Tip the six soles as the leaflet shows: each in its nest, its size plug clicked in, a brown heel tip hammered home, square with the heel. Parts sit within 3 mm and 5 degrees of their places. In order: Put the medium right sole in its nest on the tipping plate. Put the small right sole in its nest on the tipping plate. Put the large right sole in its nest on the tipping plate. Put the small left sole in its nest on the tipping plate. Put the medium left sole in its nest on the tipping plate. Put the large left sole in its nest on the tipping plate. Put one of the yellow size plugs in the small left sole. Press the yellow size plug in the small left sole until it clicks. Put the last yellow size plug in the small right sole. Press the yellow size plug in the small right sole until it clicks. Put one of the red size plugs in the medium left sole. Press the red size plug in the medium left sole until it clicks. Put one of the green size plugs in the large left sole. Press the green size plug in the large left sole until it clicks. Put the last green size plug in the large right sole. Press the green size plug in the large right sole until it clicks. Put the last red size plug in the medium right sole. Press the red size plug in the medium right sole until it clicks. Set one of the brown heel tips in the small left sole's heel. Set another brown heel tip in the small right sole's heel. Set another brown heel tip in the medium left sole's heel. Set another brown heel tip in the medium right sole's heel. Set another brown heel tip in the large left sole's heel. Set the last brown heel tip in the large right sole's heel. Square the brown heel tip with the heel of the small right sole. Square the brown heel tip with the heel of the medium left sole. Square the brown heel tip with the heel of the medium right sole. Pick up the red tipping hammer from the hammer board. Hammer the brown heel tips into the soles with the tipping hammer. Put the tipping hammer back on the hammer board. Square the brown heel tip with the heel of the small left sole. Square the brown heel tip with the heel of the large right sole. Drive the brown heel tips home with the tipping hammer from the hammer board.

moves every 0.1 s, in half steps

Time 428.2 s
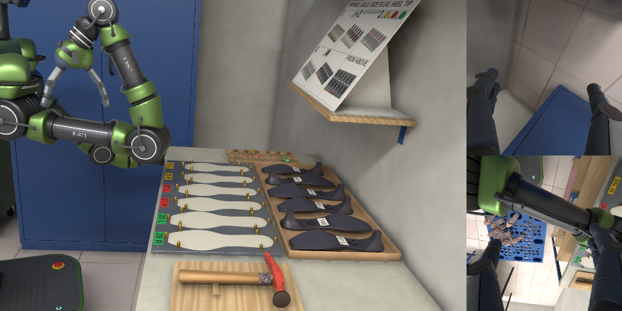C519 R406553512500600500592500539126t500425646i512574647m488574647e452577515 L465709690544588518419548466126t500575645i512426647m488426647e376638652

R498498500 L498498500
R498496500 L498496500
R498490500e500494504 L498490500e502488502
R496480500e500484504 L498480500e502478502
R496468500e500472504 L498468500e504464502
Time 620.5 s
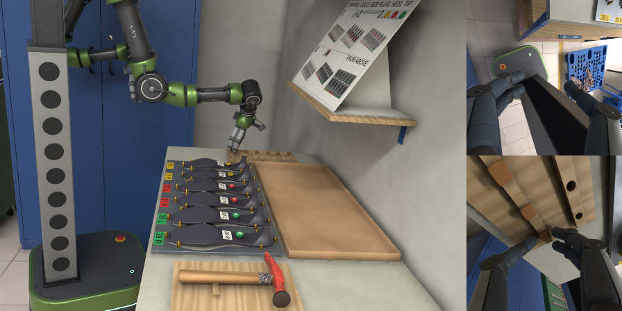C519 R514612623474596494471487405022t500480645i512519647m488519647e439554592 L412580655516591461496461408058t500539646i512463647m488463647e319546678

hold
Rt500503501i500494500m500496500
Rt500504501m500495500
Rt500504500i500494499m500495500
Rt500506500i500493499m500495500
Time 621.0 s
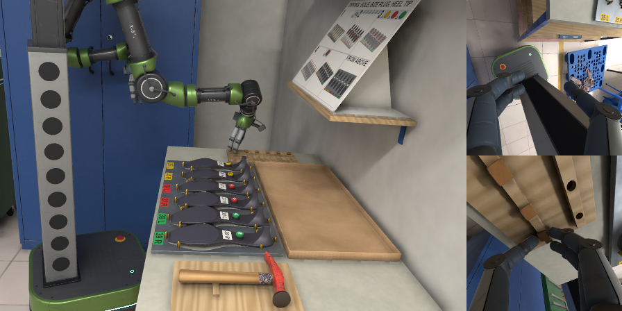C519 R514613623474596494471487405015t500483646i512514647m488515647e439554592 L412580655515591461496461408058t500539646i512463647m488463647e319546678

Rt500506500i500497500m500495500
Rt500501500i500499500m500495500
Rm500495500
Rm500495500
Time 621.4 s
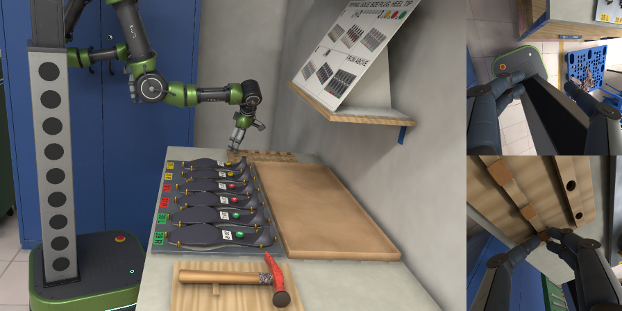C519 R514612623474596494471487405009t500486646i512514648m488510647e439554592 L412580655516591461496461408058t500539646i512463647m488463647e319546678

Rt500503499i500497499m500499500
Rt500507498i500494498m500498499
R498498499t500509497i500493497m500497498
R498486499i500492497
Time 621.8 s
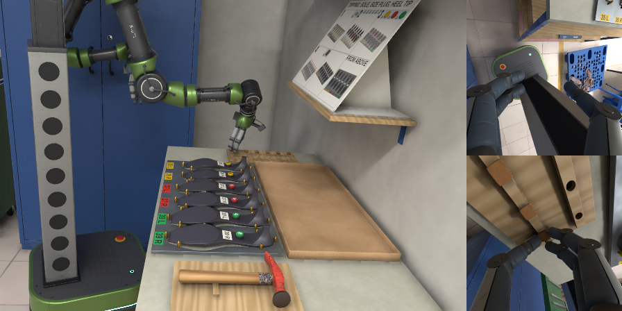C519 R514612623474596494471487405005t500488645i512513647m488507646e439554592 L412580655516591461496461408058t500539646i512463647m488463647e319546678

R498472499t500506498m500497499
R498448499i500491497m500498499
R498430493
R504424467t500505498
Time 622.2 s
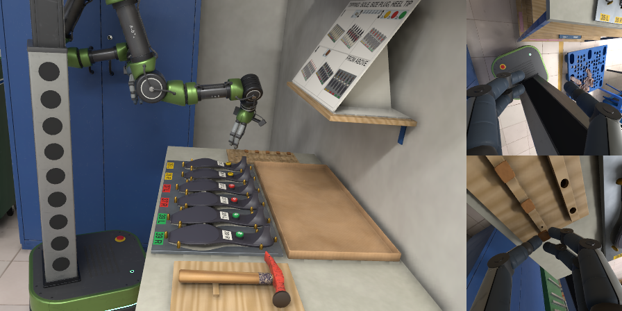C519 R514606623475597494471487405004t500489645i512514648m488504645e439554592 L412580655516591461496461408058t500539646i512463647m488463647e319546678

R508432435500498500500
R514450404500496500500
R515468384500494500500
R517478374500494500500
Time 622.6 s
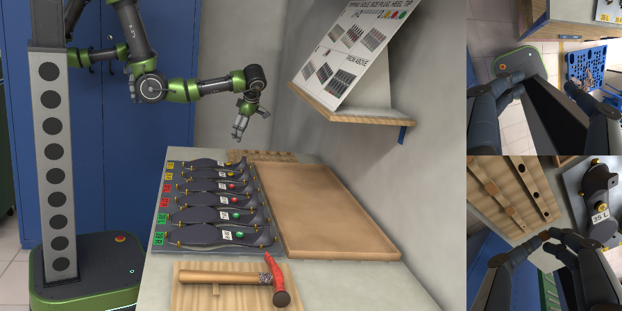C519 R516597610475597494472487405003t500489645i512514648m488504645e440554589 L412580655515591460496461408058t500539646i512463647m488463647e319546678

R516484371499494502500
R515488373497494501500
R515496379
R512512408498496499500
